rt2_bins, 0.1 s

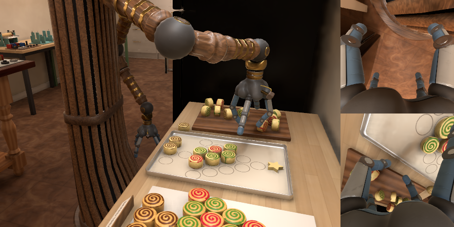R 639 -194 978, -1 0 -100, -96 28 1, 54, tips 0 -37 179, 144 0 159, 0 37 179, -143 0 161. L 66 298 524, -1 0 -100, -47 -88 0, 195, tips 0 110 179, 110 0 179, 0 -110 179, -110 0 179. Base. Camera 540 -1284 1442, -19 91 -38, 98 20 0

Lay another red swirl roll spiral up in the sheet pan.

0 140 145 128 128 129 132 184 128 128 128 128 128 128 128 128 128 128 128 127 128 128 128 128 128 128 0 128 128 128 128 128 128 128 128 128 128 128 128 128 128 128
